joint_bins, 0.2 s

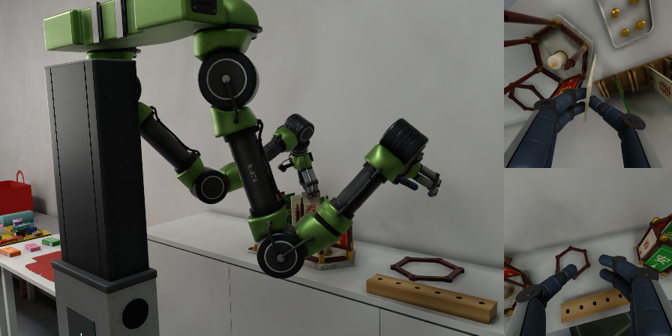R joints 50 9 129 70 -107 69, 501 -454 286, 81 -12 -58, -15 -99 0, 32, tips 0 -25 145, 12 24 147, -12 24 147. L joints -25 35 88 -33 -103 -104, 657 1 195, 16 -21 -96, 52 85 -11, 0, tips 0 8 145, 12 -7 146, -12 -8 146. Torso joints 811. Base. Camera -615 -943 509, 72 68 -14, 69 -73 -3

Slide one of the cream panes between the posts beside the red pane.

128 128 128 128 128 128 64 128 128 128 128 128 128 128 128 128 128 128 128 128 128 128 0 128 128 128 128 128 128 128 128 128 128 128 128 128
